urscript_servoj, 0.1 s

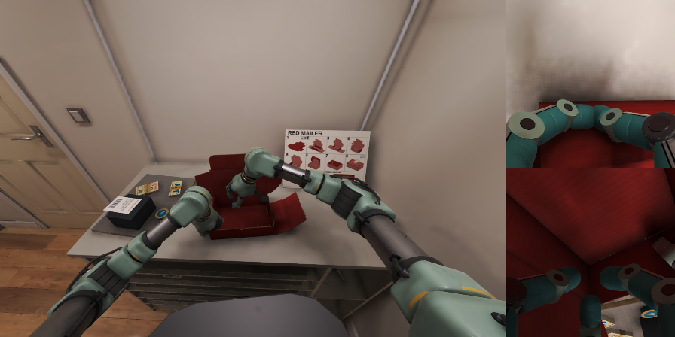R joints 70 17 -72 85 96 -91 -25, 575 25 116, 18 36 -91, -45 86 25, 19, tips 0 -18 147, 15 9 146, -15 8 146. L joints 42 23 -49 108 83 -132 -39, 514 129 37, 30 0 -95, 74 63 23, 3, tips 0 7 144, 5 0 142, -13 -11 143. Torso joints 435. Base. Camera 113 -7 633, 79 -7 -61, -9 -100 0
servoj([1.2230, 0.2928, -1.2515, 1.4874, 1.6795, -1.5796, -0.4385]) # right
rq_move(221) # right
set_thumb([0.000, -0.018, 0.147]) # right
set_index([0.015, 0.009, 0.146]) # right
set_middle([-0.015, 0.008, 0.146]) # right
servoj([0.7319, 0.4092, -0.8540, 1.8827, 1.4470, -2.3054, -0.6740]) # left
rq_move(249) # left
set_thumb([0.000, 0.007, 0.144]) # left
set_index([0.005, 0.000, 0.142]) # left
set_middle([-0.013, -0.011, 0.143]) # left
set_torso([0.435])
set_base([0.000, 0.000, 0.0000])

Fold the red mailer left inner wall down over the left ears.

servoj([1.2037, 0.1604, -1.2140, 1.3096, 1.7089, -1.5247, -0.6159]) # right
set_index([0.014, 0.009, 0.147]) # right
servoj([0.7260, 0.4101, -0.8522, 1.8783, 1.4411, -2.2967, -0.6855]) # left
rq_move(199) # left
set_thumb([0.000, -0.021, 0.122]) # left
set_index([-0.028, 0.015, 0.111]) # left
set_middle([0.015, 0.009, 0.118]) # left
set_base([0.000, 0.000, -0.0001])
